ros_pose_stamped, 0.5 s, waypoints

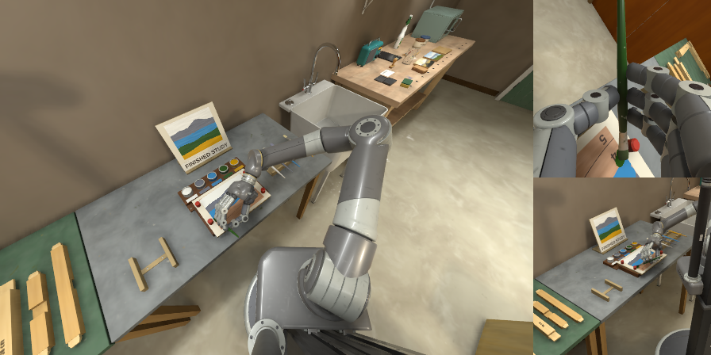R 260 312 127, -83 41 -38, 8 76 65, 6, tips 0 -15 175, 30 12 177, 0 14 177, -30 16 178. Base. Camera 12 158 779, 58 1 -81, 2 -100 0
pose: {position: {x: 0.2600, y: 0.3121, z: 0.1267}, orientation: {x: 0.131, y: -0.820, z: -0.321, w: 0.456}}
gripper: {position: 0.0055}
thumb: {thumb_x: 0.0000, thumb_y: -0.0146, thumb_z: 0.1750}
index: {index_x: 0.0303, index_y: 0.0117, index_z: 0.1774}
middle: {middle_x: 0.0000, middle_y: 0.0143, middle_z: 0.1774}
ring: {ring_x: -0.0303, ring_y: 0.0163, ring_z: 0.1780}
base: {forward: 0.0000, left: 0.0000, turn_left: 0.000}

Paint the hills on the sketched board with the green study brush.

pose: {position: {x: 0.3110, y: 0.2530, z: 0.1267}, orientation: {x: 0.128, y: -0.821, z: -0.318, w: 0.457}}
gripper: {position: 0.0000}
thumb: {thumb_x: 0.0000, thumb_y: 0.0235, thumb_z: 0.1509}
index: {index_x: 0.0303, index_y: -0.0083, index_z: 0.1674}
middle: {middle_x: 0.0000, middle_y: -0.0088, middle_z: 0.1664}
ring: {ring_x: -0.0303, ring_y: -0.0107, ring_z: 0.1650}
base: {forward: 0.0013, left: 0.0000, turn_left: 0.000}
